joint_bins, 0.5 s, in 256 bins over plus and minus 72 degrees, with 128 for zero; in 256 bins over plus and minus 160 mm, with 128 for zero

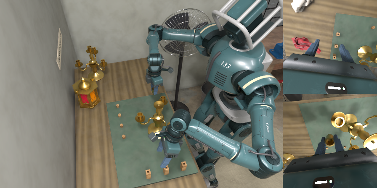R joints 89 31 -84 108 -89 96 -111, 413 -84 225, 0 0 -100, -14 99 0, 26. L joints 85 64 -71 106 -104 93 32, 499 335 273, 31 8 -95, -11 -99 -11, 66. Torso joints 449. Base. Camera 652 745 1081, -14 -69 -72, -97 23 -3

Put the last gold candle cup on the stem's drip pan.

139 97 135 101 136 138 82 38 128 128 128 128 128 128 128 153 128 128 128 128
